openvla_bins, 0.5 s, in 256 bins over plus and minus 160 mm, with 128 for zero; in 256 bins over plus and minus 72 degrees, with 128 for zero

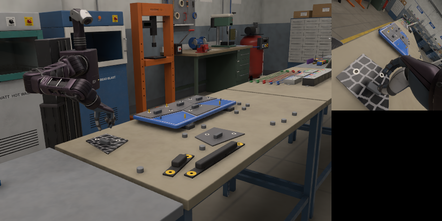R -251 67 1287, 4 96 27, 69 -22 69, 33, tips 13 17 104, 20 62 105, 6 63 105, -8 33 55, -17 32 49. Base. Camera 468, -3 -96 -26

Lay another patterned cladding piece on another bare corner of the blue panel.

125 131 125 128 126 127 106 128 128 128 128 128 128 128 128 128 128 128 128 128 128 128 128 128 128
